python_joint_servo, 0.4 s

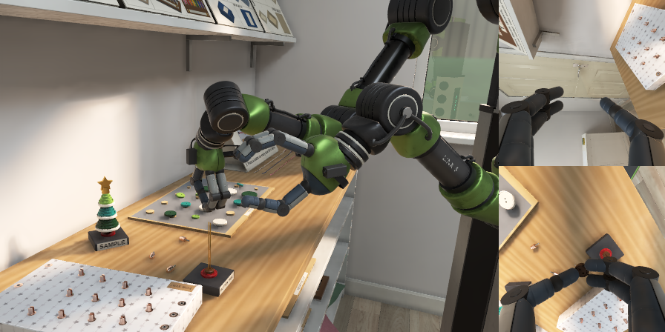R joints -37 35 72 -42 -105 -99, 591 69 941, -1 0 -100, -55 84 0, 8, tips 0 -13 128, 12 12 130, -12 12 130. L joints 15 -16 144 0 -85 0, 507 338 1092, 96 26 -13, -13 -3 -99, 53, tips 0 35 145, 12 -35 146, -12 -35 146. Torso joints 641. Base. Camera 512 907 1265, -1 -96 -26, -100 0 4
right.servo_j([-0.637, 0.616, 1.259, -0.728, -1.840, -1.731])
right.gripper.move(0.008)
right.move_thumb(0.000, -0.013, 0.128)
right.move_index(0.012, 0.012, 0.130)
right.move_middle(-0.012, 0.012, 0.130)
left.servo_j([0.268, -0.276, 2.508, 0.001, -1.489, -0.003])
left.gripper.move(0.053)
left.move_thumb(0.000, 0.035, 0.145)
left.move_index(0.012, -0.035, 0.146)
left.move_middle(-0.012, -0.035, 0.146)
torso.move(0.641)
base.move(0.000, 0.000, 0.000)

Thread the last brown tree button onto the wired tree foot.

right.servo_j([-0.725, 0.794, 0.964, -0.705, -1.815, -1.568])
right.gripper.move(0.000)
right.move_thumb(0.000, -0.008, 0.126)
right.move_index(0.012, 0.009, 0.128)
right.move_middle(-0.012, 0.009, 0.129)
left.servo_j([0.267, -0.276, 2.509, 0.001, -1.489, -0.003])
left.move_thumb(0.000, 0.036, 0.145)
left.move_index(0.012, -0.034, 0.146)
left.move_middle(-0.012, -0.034, 0.146)
